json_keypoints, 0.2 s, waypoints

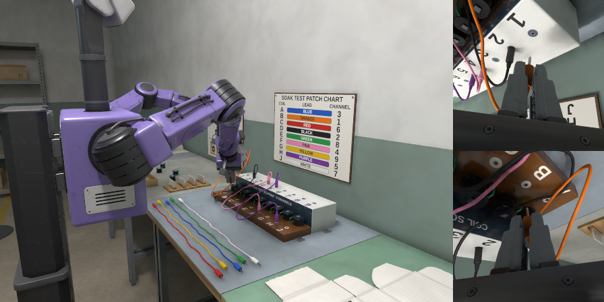R 542 183 104, 29 44 -85, -85 53 -2, 10. L 655 258 162, 32 -42 -85, 81 58 1, 10. Base. Camera -32 -890 462, 45 87 -20, 89 -46 -1
{"right": {"points": [507.3, 131.1, 205.7, 555.1, 175.4, 103.9, 529.6, 191.3, 103.3]}, "left": {"points": [616.6, 308.5, 264.4, 666.9, 266.8, 162.6, 642.5, 249.2, 162.2]}, "base": [0.0, 0.0, 0.000]}

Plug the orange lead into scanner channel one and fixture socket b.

{"right": {"points": [503.1, 126.1, 171.8, 549.5, 179.3, 74.2, 532.7, 190.2, 74.3]}, "left": {"points": [613.2, 315.3, 231.5, 663.6, 265.7, 134.0, 647.5, 253.5, 134.0]}}
